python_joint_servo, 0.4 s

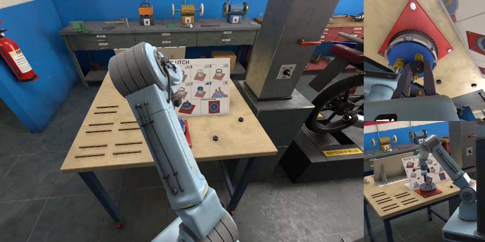R joints -3 34 -44 101 10 66 86, 504 -232 105, 0 0 -100, 41 -91 0, 24. Torso joints 457. Head -40 42. Camera 4 131 611, 57 -48 -67, -64 -76 0
arm.servo_j([-0.046, 0.598, -0.762, 1.756, 0.166, 1.154, 1.506])
arm.gripper.move(0.024)
torso.move(0.457)
head.move(-0.700, 0.732)

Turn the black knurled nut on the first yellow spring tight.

arm.servo_j([-0.213, 0.702, -1.056, 1.802, 0.351, 1.246, 2.238])
arm.gripper.move(0.015)
head.move(-0.697, 0.733)
